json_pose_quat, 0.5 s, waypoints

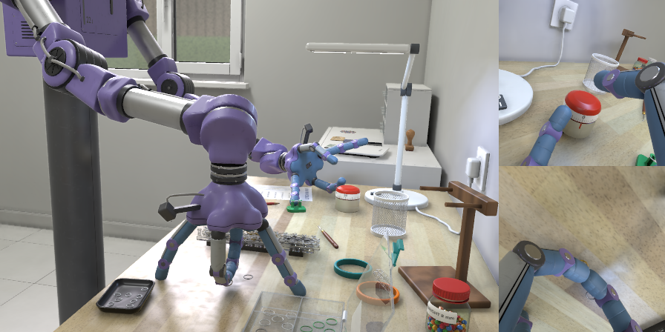R 642 -583 750, -1 1 -100, 0 100 1, 0, tips 0 -2 160, 119 1 175, 0 12 161, -124 0 174. L 795 -21 830, 75 -66 6, -35 -31 88, 45, tips 0 32 179, 146 0 158, 0 -32 179, -150 0 153. Camera 840 -1340 1130, -21 95 -22, 98 22 2
{"right": {"position": [0.642, -0.583, 0.750], "rotation": [0.003, 0.000, -1.000, -0.003], "gripper": 0.000, "thumb": [0.000, -0.002, 0.160], "index": [0.119, 0.001, 0.175], "middle": [0.000, 0.012, 0.161], "ring": [-0.124, 0.000, 0.174]}, "left": {"position": [0.795, -0.021, 0.830], "rotation": [0.573, 0.674, 0.124, 0.449], "gripper": 0.045, "thumb": [0.000, 0.032, 0.179], "index": [0.146, 0.000, 0.158], "middle": [0.000, -0.032, 0.179], "ring": [-0.150, 0.000, 0.153]}}

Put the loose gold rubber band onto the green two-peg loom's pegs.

{"right": {"position": [0.641, -0.583, 0.743], "rotation": [-0.001, -0.007, -1.000, -0.007], "gripper": 0.013, "thumb": [0.000, -0.017, 0.163], "index": [0.145, 0.000, 0.158], "middle": [0.000, 0.016, 0.163], "ring": [-0.146, 0.000, 0.157]}, "left": {"position": [0.793, -0.021, 0.825], "rotation": [0.561, 0.677, 0.100, 0.466], "index": [0.146, 0.000, 0.157], "middle": [0.000, -0.032, 0.178], "ring": [-0.159, -0.009, 0.141]}}
